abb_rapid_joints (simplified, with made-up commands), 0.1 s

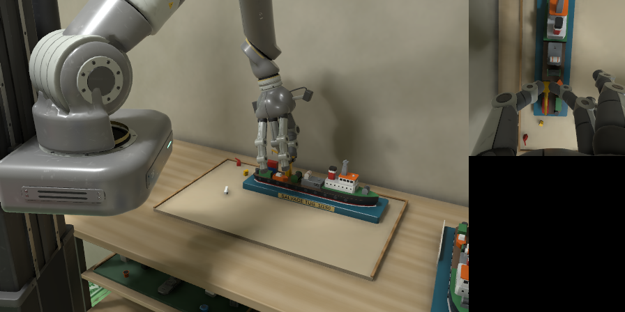R joints -46 47 22 99 -66 57 -159, 405 463 111, 30 -15 -94, -44 -90 0, 7, tips 0 -17 176, 30 95 177, 0 13 178, -30 94 176. Torso joints 868. Base. Camera 332 -660 567, -6 92 -39, 100 7 1
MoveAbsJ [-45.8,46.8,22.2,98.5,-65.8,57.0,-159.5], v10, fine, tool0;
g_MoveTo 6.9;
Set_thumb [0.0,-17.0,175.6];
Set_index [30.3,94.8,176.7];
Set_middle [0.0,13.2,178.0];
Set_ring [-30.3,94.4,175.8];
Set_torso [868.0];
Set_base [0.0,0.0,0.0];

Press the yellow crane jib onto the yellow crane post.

MoveAbsJ [-45.9,47.3,22.0,98.4,-66.0,56.7,-159.1], v30, fine, tool0;
g_MoveTo 0.0;
Set_thumb [0.0,3.3,166.6];
Set_index [30.3,95.3,176.0];
Set_middle [0.0,-17.8,162.0];
Set_ring [-30.3,94.5,175.7];
Set_base [0.2,0.0,0.0];
